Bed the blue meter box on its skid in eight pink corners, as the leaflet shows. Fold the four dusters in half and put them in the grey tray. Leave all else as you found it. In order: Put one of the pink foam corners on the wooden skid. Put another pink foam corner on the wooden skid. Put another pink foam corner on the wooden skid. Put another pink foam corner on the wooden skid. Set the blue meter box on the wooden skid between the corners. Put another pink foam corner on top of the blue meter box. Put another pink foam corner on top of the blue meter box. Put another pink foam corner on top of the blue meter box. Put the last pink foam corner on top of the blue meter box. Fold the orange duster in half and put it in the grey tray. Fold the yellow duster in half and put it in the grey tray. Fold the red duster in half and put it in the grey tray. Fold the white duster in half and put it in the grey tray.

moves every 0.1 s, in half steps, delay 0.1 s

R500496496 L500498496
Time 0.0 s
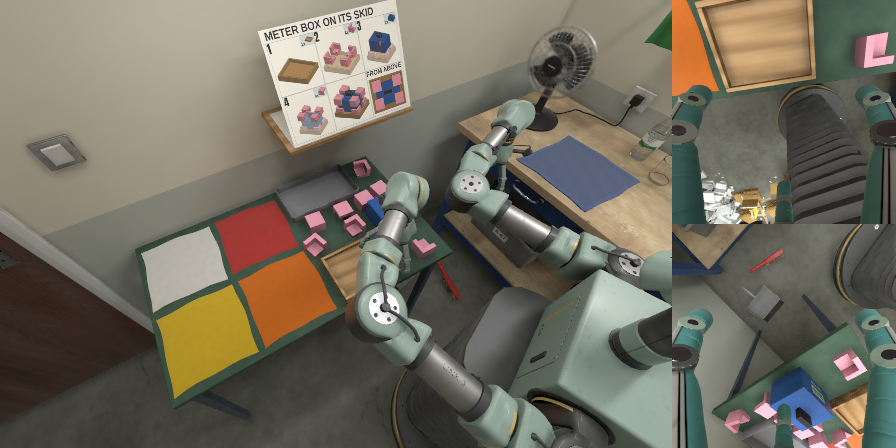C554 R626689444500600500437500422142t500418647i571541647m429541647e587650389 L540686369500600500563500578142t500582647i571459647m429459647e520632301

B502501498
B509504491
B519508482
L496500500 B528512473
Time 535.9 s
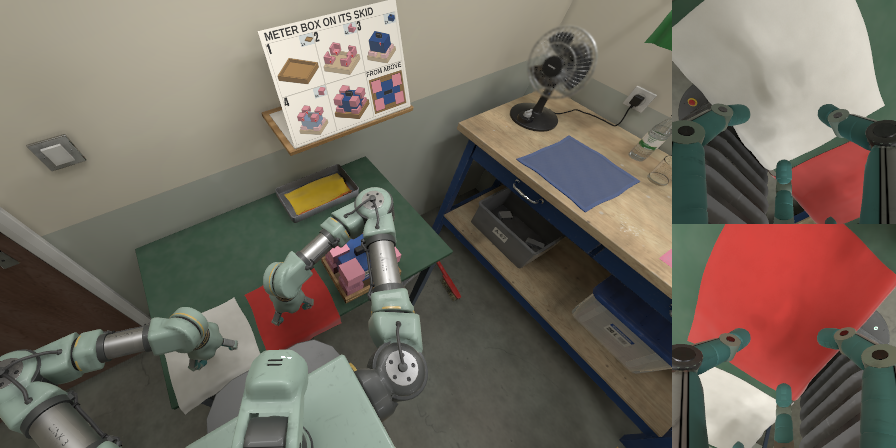C554 R466725341493599512550514415075t500455647i539522647m461523647e526650374 L417725312494599512449487585075t500546647i539477646m461477646e358655276

B477488501
B466482501
B457476501
B449472501
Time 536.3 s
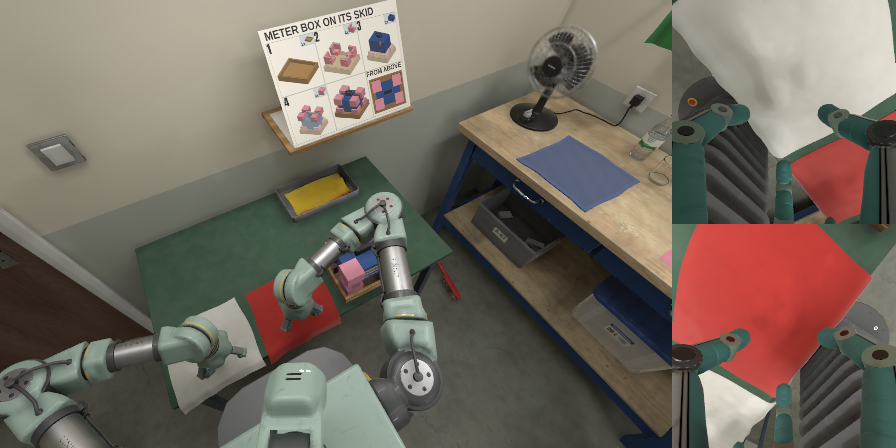C554 R478724333493599512550514415075t500455647i539522647m460523647e538650366 L429725304494599512449487585075t500546647i539477646m461477646e370654269

B444470502
B442469502
B442469502
B445470502
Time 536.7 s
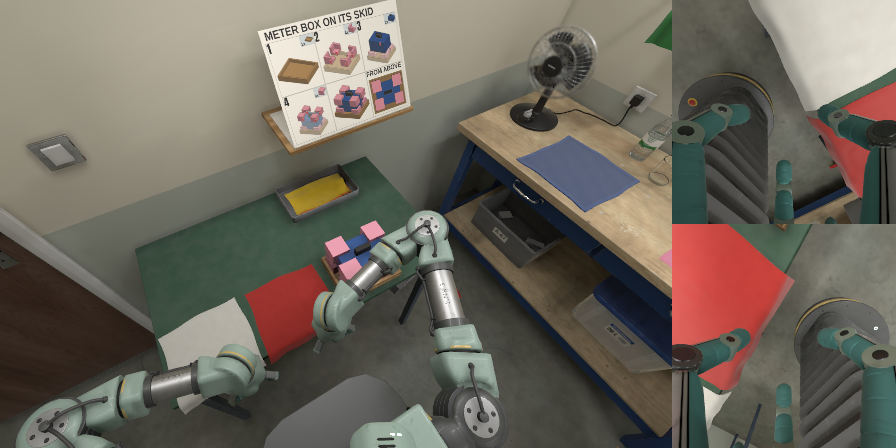C554 R501724319493599512551514415075t500455647i539522647m460523647e561650352 L452725289493599512449486585075t500546647i539477646m461477646e393655253

B450473501
B456476501
B465481501
B476487501
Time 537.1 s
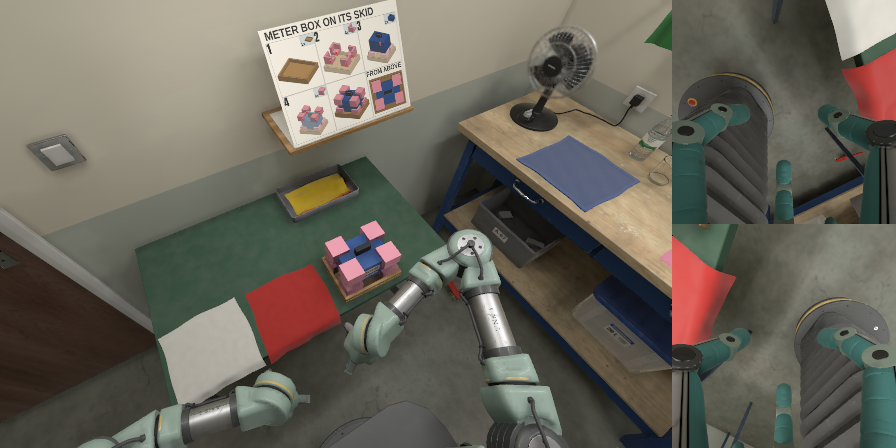C554 R520724308493599512551514415075t500455647i539522647m460523647e578650341 L470724278493599512449486585075t500546647i539477646m461477646e411655242

B488494500
hold
hold
hold
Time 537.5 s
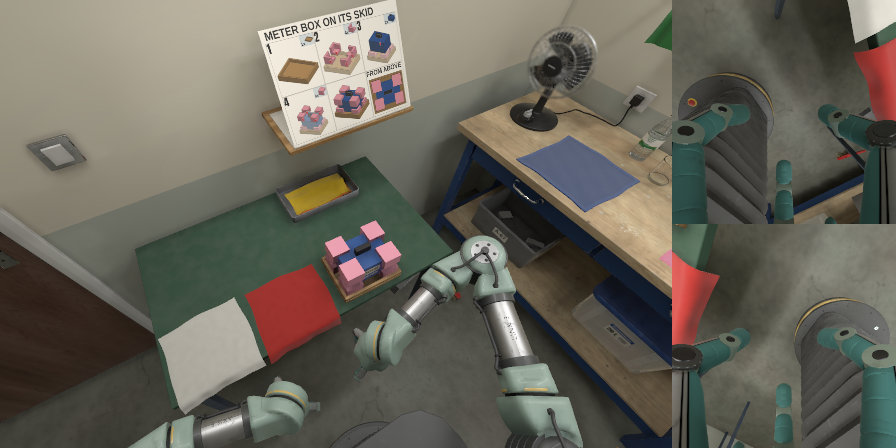C554 R522725306493599512551513415075t500455647i539522647m460523647e581651339 L472725276494599512448487585075t500546647i539477646m461477646e414655239

hold
hold
hold
hold
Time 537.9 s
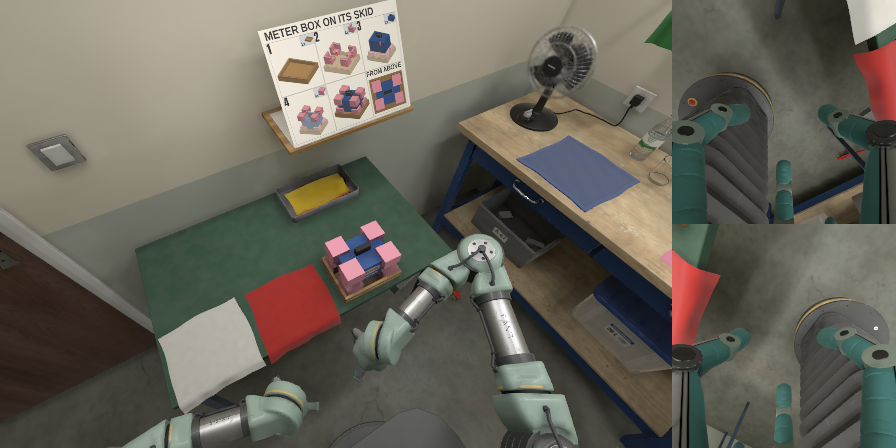C554 R522724306493599512551514415075t500455647i539522647m460523647e581650339 L473724276493599512449486585075t500546647i539477646m461477646e414655240

hold
R496502503504500502500 L498502504504500502500
R496506505507500504500 L499506506507500504500
R492512507513500506500 L498512513512500508500
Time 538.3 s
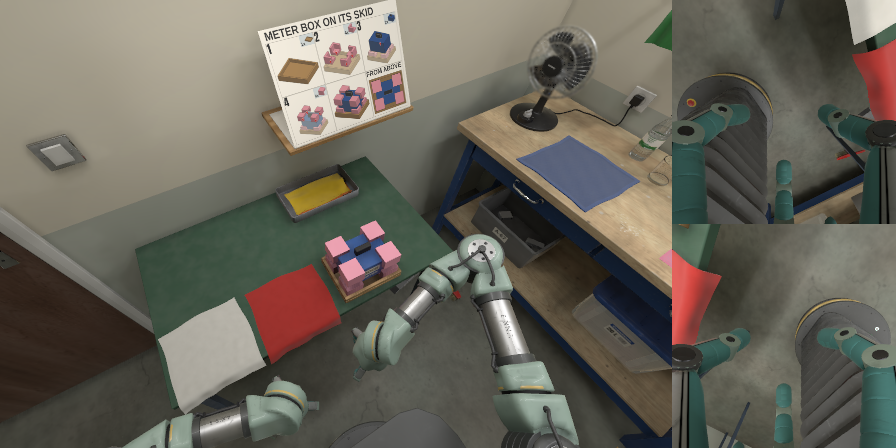C554 R521725307492599513551516415075t500455647i539522647m460523647e581651339 L472725277492599514449484584075t500546647i539477646m461477646e414655240

R488516512515500510500 L496516518515500510500
R482522518521500512500 L495522524521500512500
R481528522526500515500 L492528530526500515500
R477532524530500517500 L492532534530500517500
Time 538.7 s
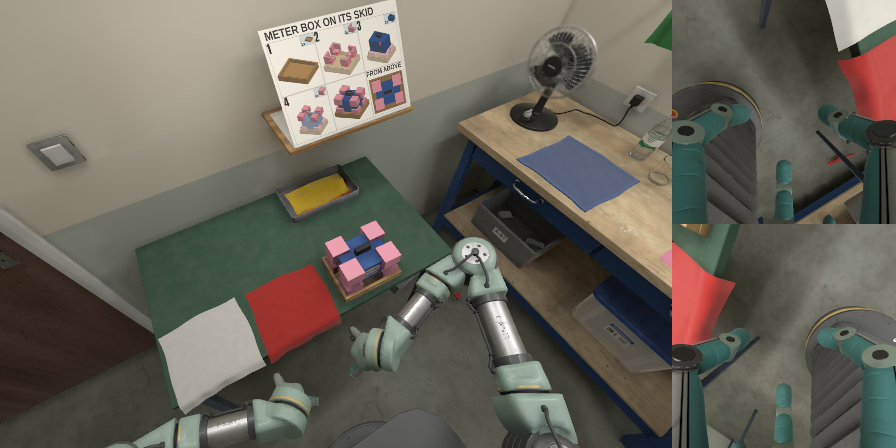C554 R518729310485596525550529418075t500455647i539522647m460523647e578655339 L471729282485596525450471582075t500546647i539477646m461477646e416659242

R476534526531500519500 L491534536529500519500
R473534527531500519500 L491534538529500519500
R476534526531500519500 L492534539531502519500
R473534527531502519500 L492534539531502518500
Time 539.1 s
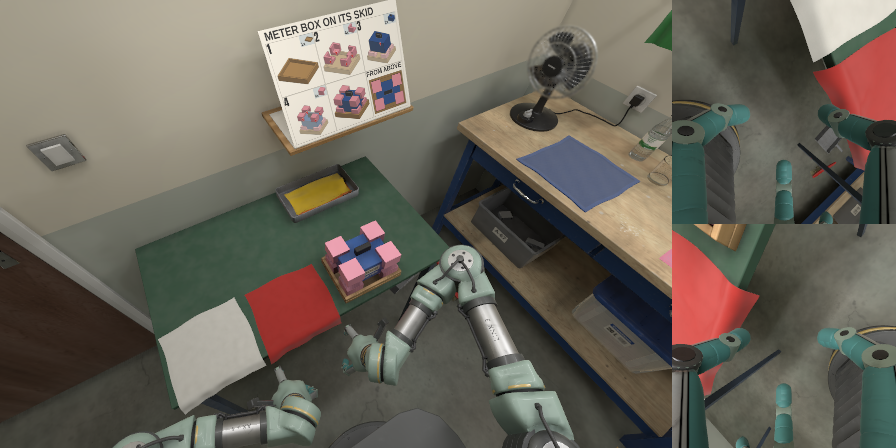C554 R513736316475587542545549425075t500455647i539522647m460523647e575664339 L469736289475587542455451575075t500546647i539477646m461477646e418668245

R473536527531502518500 L492536539531500518500
R473536527531500518500 L491536538531500518500
R476536526531500518500 L491536538531500518500
R476534526529500519500 L491534536529500519500
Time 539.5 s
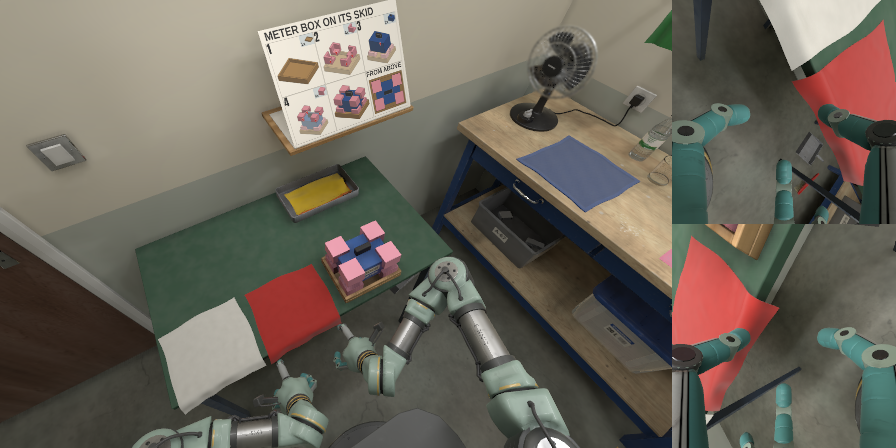C554 R508742322466574558538567436075t500455647i539522647m460523647e572675337 L466742297466574558462433564075t500546647i539477646m461477646e422680246

R478532523527500518500 L493532532528500516500
R481526522524500514500 L493526528526502515500
R485524517521500512500 L495524524522502513500
R487518514517500511500 L495518520519500511500
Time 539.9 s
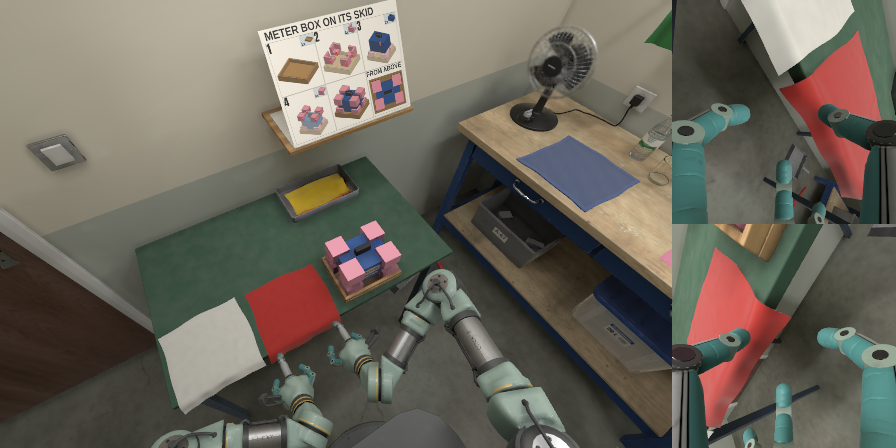C554 R504747326460561569531579448075t500455647i539522647m460523647e571685334 L465747303460561569469420552075t500546647i539477646m461477646e425689246

R488514510513500509500 L497514516513500509500
R492508507511500505500 L497510512511500505500
R495504506507500504500 L498506508507500504500
hold
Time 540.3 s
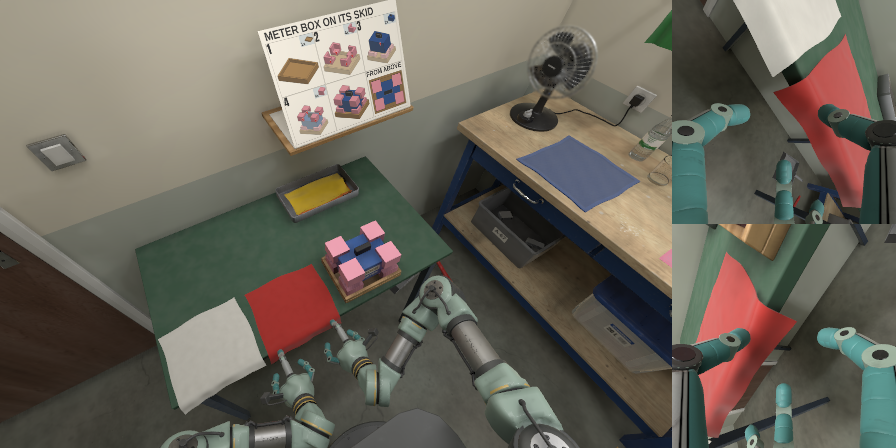C554 R502750328457554573527584454075t500455647i539522647m460523647e570689332 L464750306457554573473416546075t500546647i539477646m461477646e427692246

R500500500
hold
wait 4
R498498499504500502500 L500498500502500501500
R496500500505500503500 L500500504505500504500
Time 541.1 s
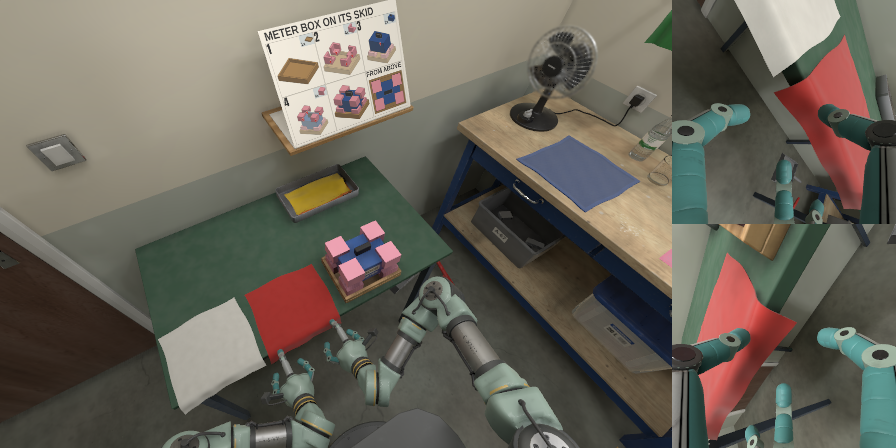C554 R502750329457553573527585454075t500455647i539522647m460523647e570689332 L464750306457553573473415545075t500546647i539477646m461477646e427692246

R495502502506500505500 L499502506506500505500
R491502505508500506500 L498502508508500506500
R491504505510500507500 L496502509509500504500
R491502505511500505500 L496502509509500504500
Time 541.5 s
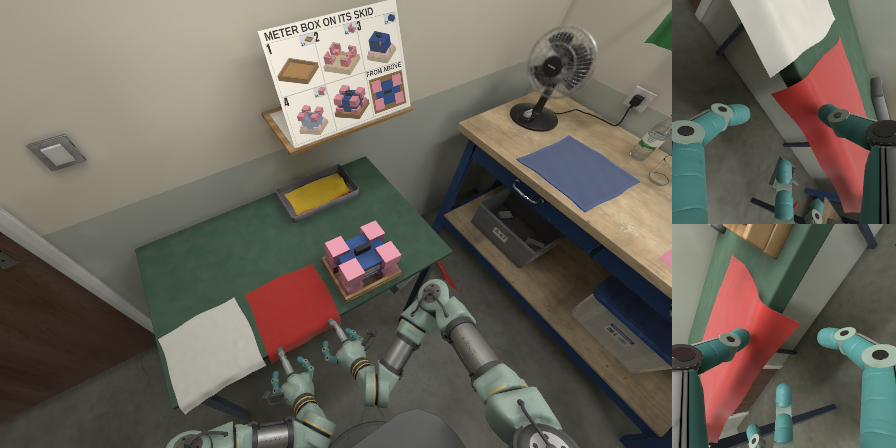C554 R500751330455548576524588459075t500455647i539522647m460523647e569691331 L463751308455548575476412542075t500546647i539477646m461477646e428694246

R493502505509500504500 L496502509509500504500
R491500509509500504500 L496502509508500506500
R492500507506500505500 L496500509508502506500
R492500507506500505500 L496500509506500505500
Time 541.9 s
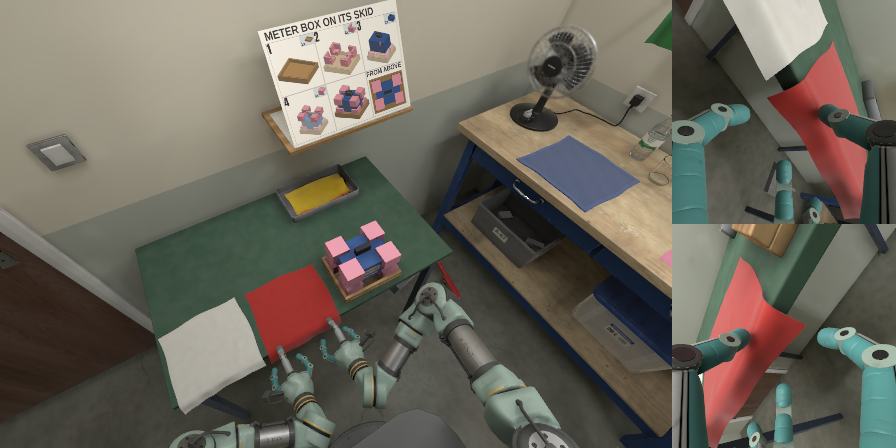C554 R498751331454542578521591463075t500455647i539522647m460523647e568693330 L462751310454543578479410537075t500546647i539477646m461477646e429696246

R492500507507500504500 L497498512507500504500
R492498507507500504500 L497498512505500503500
R491498509505500503500 L497498512505500503500
R493498510505500503500 L496498509505500503500
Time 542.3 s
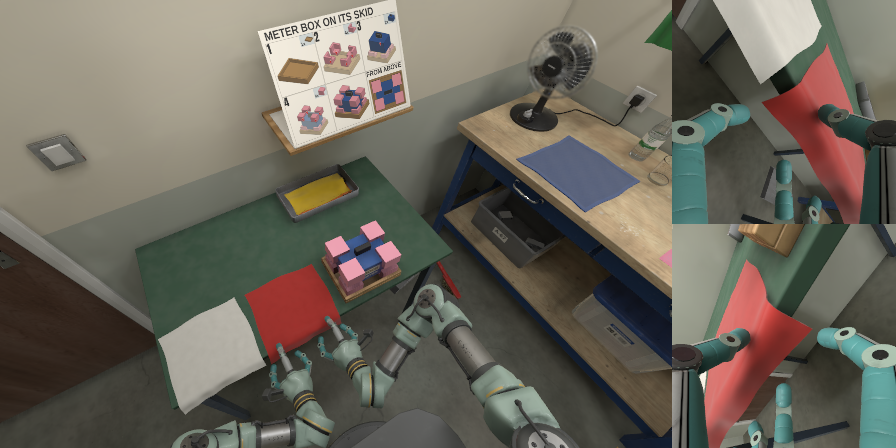C554 R497751333453538580519592467075t500455647i539522647m460523647e567694330 L461751312453539579481408534075t500546647i539477646m461477646e430696247

R493498510505500503500 L496498509505500503500
R494498508 L495498511
R494498508503500504500 L497496512505500503500
R493496510505500504500t500501500i499500500m501500500 L495496511t500499500m501500500
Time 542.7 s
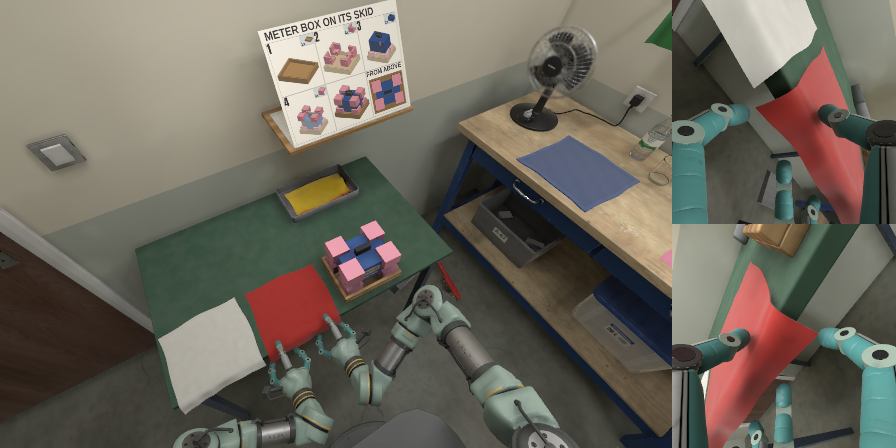C554 R495752335453536580518593469075t500455647i539522647m460523647e566694329 L460751315453536580482407531075t500546647i539477646m461477646e430696248

R496494507t500503500i497498500m504498500 L497496505504500502500t500498500i498502500m503502500
R499490502t500506499i492496499m508495499 L497490501t500494499i493504499m507504499
R504486497t500501500i498499500m502499500 L500488496t500499500i499500500m500500501
R507484495t500505499i494497499m505497499 L500484491t500496500i496502500m504502500
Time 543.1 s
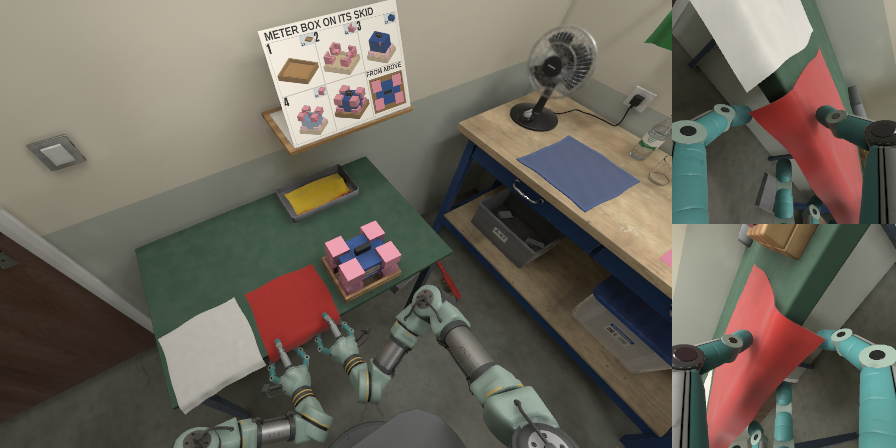C554 R495750336452534581517594471064t500459646i534520646m466520646e566694330 L460750316452534581483406530066t500542646i536479646m465480646e430696248

R510486494t500503500i499499500m501499500 L501486489t500497501m502501501
R510488494i496498499m505497499 L502488487t500498500i497502500m504502499
R508490493t500499500i500500501m500500501 L503488488t500494499i492505499m508505498
R509490491t500503500i496497500m504498500 L503490488t500499500i500500501m501501500
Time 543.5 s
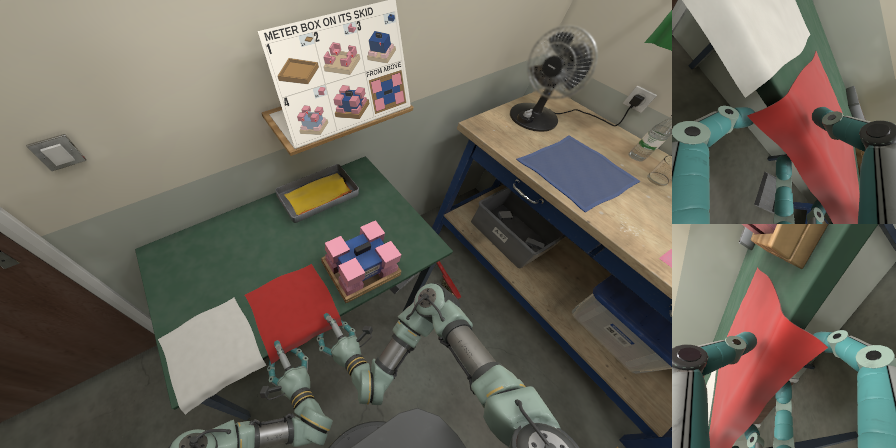C554 R496748335452534581517594471059t500461646i532519646m468518646e568694330 L460749314453534581483406530059t500539646i533481646m468481646e429696246

R509488491t500500501i500500501m500500501 L503488490t500495499i496502499m504503499
R511488492t500504500i496497499m505497499 L501488489t500499501i501500501m498499501
R510488494t500503500i498499500m502499500e500490504 L501486489t500497500i496503500m504502500
R509488495i496498499m504498499e500490504 L501488489t500497501i498501501m502501501
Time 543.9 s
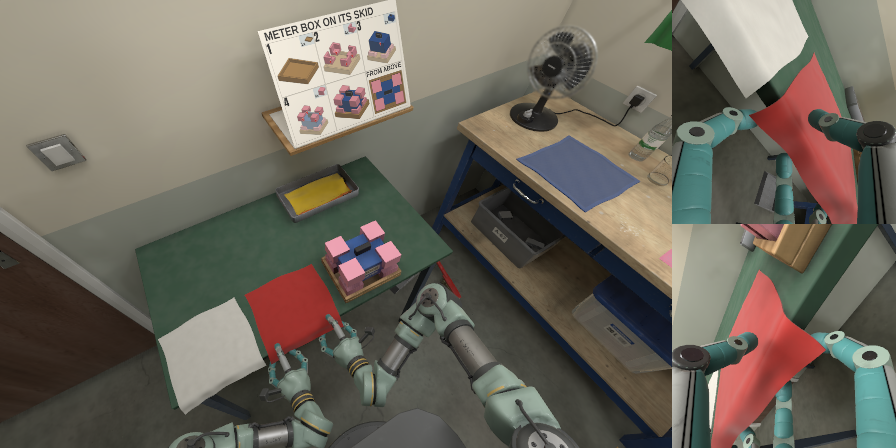C554 R498747334452534581517594470052t500464646i529517646m471516646e569694330 L460747312452534581483406530054t500535647i530483646m470483646e428696245

R506486496t500506499i493496498m507496498 L501488489t500499500i499500500m500500501
R509488495t500504500i497498500m504498500 L501488489t500495499i495502499m504502499
R509488495t500504500i498499501m502499501 L500488491t500496500i497502500m503502500e496490503
R508488497t500503501i498499502m502499502 L499488493t500497499i497502499m503502499
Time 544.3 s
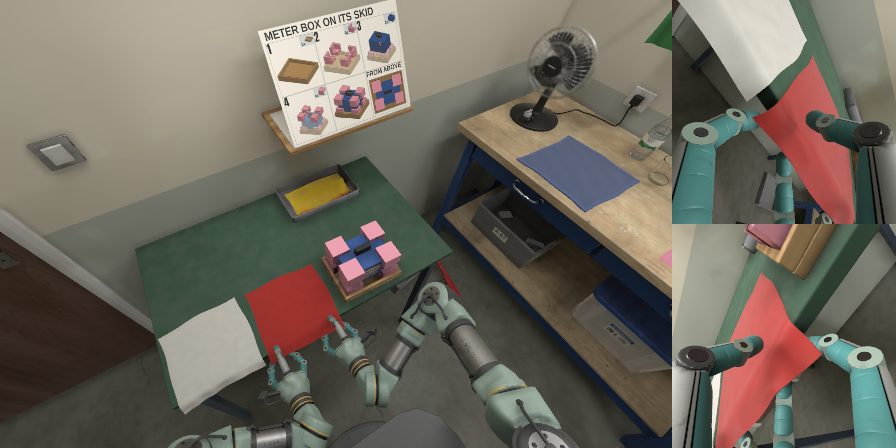C554 R499745334452534581517594471043t500469646i525514646m475514646e570693331 L460745310452534581483406530045t500531646i526485646m474485646e427696244

R506488496t500504501m502499501 L498486495t500495499i494504498m507504498
R505486498t500504500i496498500m504498500 L498488495t500496500i497502500m503502500
R504486500i499500500m501499500 L498486495t500497501i498501501m502501501
R504486500t500504499i494497498m506497498 L498488495t500497501i499501502m501501502
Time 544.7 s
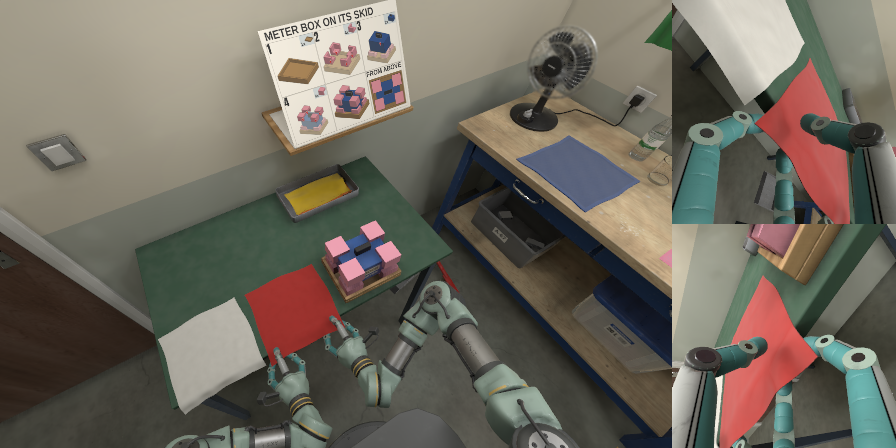C554 R500743334452534581517594470036t500474647i523513647m478513647e571692331 L459743310453534581483406530036t500526646i523487646m477487646e426694244

R505486503t500504500i496498500m503498500 L495486496t500496501i497502501m503501501
R505486503t500504500i496497500m504497500 L495486497t500495500i496502500m504502500
R505486504t500504501i497498501m503498501 L496484500t500495500i495503500m505503500
R503486504t500501500i499499500m502499500 L496486500t500498499i498501499m502501499
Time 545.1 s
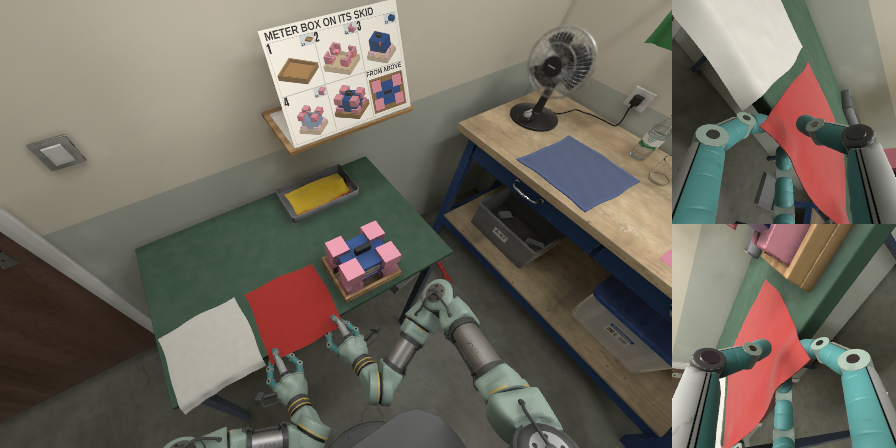C554 R501741334452534581517594471026t500478647i518510647m482510647e572691332 L458741309452534581483406530028t500521647i519489647m481489647e425693243

Rt500505498i494497497m506497497 L497488501t500495498i494503497m506504497
Rt500502500i499499500m501500500 Lt500499499i498501499m502501499
R501496498 L501496498t500496499i495503499m505503499
Lt500494498i493504497m507504497
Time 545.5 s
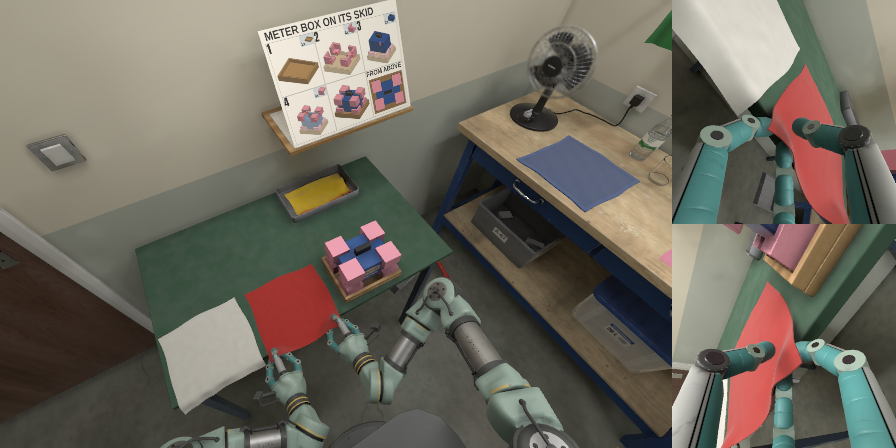C554 R501740335452534581517594471021t500481646i516509646m485509646e573690332 L458740310452534581483406530019t500518645i515491645m485491645e425692243

Li493504497
Lt500503502i503498502m496498502
hold
hold
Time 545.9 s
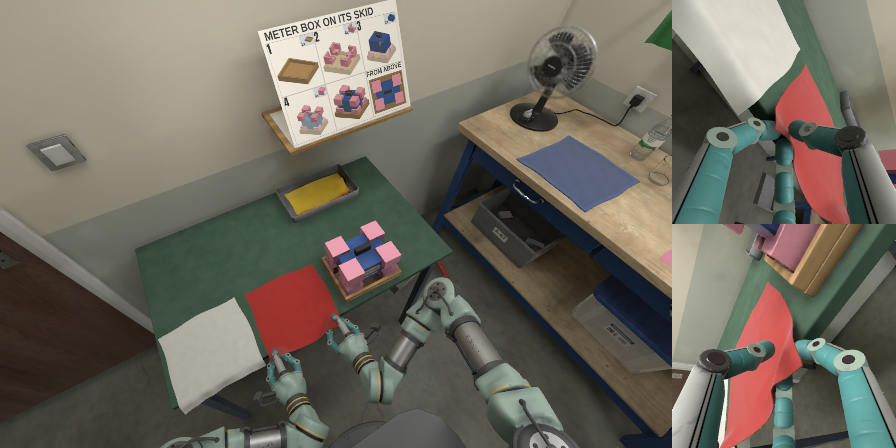C554 R501740335452534581517594471022t500481647i517509647m484509647e573690332 L458740310452534581483406530017t500517646i514492645m486492645e425692243

hold
hold
hold
hold
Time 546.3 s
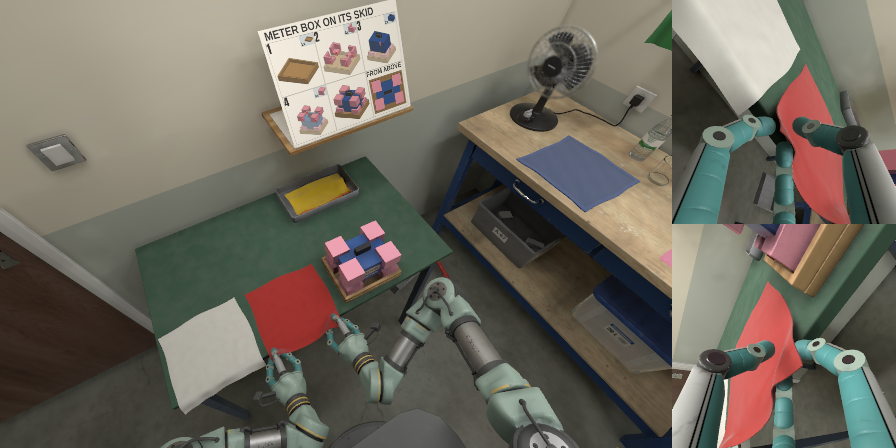C554 R501740335452534581517594471022t500481647i517509647m484509647e573690332 L458740310452534581483406530021t500519647i516491646m484491646e425692243

L498498504
Rt500504500i496498500m504498500 L496498509t500495500i497502500m503502500
Rt500505500i495498500m505497500 L496498509i496502500m504502500
Rt500505500i495497500 Lt500495500i496502500
Rt500505500i495497500m505497500 L500498500t500495500i496502500m504502500
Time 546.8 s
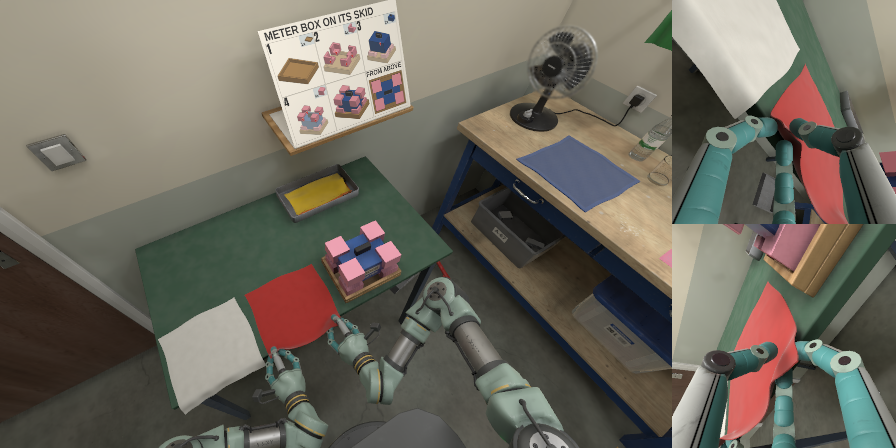C554 R501740335452534581517594471013t500485647i513507647m488507647e573690332 L457740311452534581483406530014t500514647i513492646m487492646e425691244

Rt500505500i495497500m505497500 Lt500495500i496503500m504502500
Rt500505500i495497500m505497500 Lt500495500i496503500m504502500
Rt500505500i495497500m505497500 Lt500495500i496503500m504502500
Rt500506499i495497499m506496499 Lt500495500i496503500m504503500
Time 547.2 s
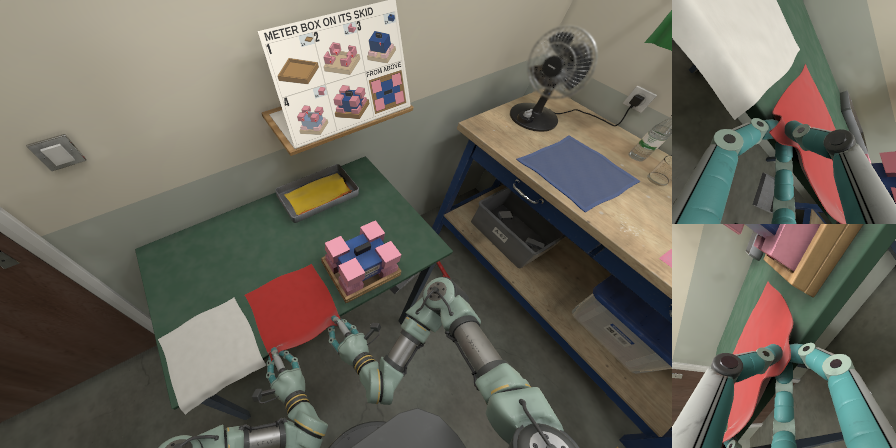C554 R501740335452534581517594471003t500490648i508505648m492505648e573690332 L457740311452534581483406530005t500509647i509495647m490494647e425691244

Rt500507499i494496499m506496499 Lt500494500i495503500m505503500
Rt500503498i493495498m507495498 Lt500496499i494504499m506504499
Rt500505497i495496497m506496496 Lt500497498i493505498m507505498
Rt500510495i491494494m511493493 Lt500494497i495504497m505503497
